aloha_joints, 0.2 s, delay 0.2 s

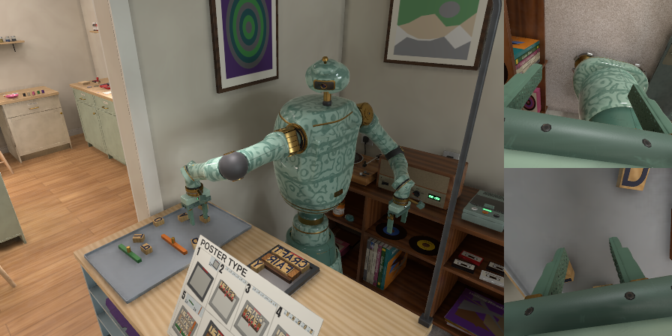R joints 117 70 93 115 70 80 -30, -125 -544 922, 1 1 -100, 3 -100 -1, 53. L joints 25 43 -54 116 75 -110 92, 331 207 762, 0 0 -100, 0 -100 0, 110. Torso joints 339. Base. Camera 962 -1146 1711, -70 57 -42, 65 76 -4
[0.443, 0.751, -0.946, 2.028, 1.308, -1.913, 1.602, 1.00, 2.039, 1.221, 1.629, 2.014, 1.216, 1.400, -0.520, 0.48, 0.339, 0.000, 0.000, 0.000]

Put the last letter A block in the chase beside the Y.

[0.443, 0.751, -0.947, 2.027, 1.308, -1.913, 1.602, 1.00, 2.018, 1.528, 1.541, 1.729, 1.154, 1.523, -0.569, 0.48, 0.339, 0.000, 0.000, 0.000]
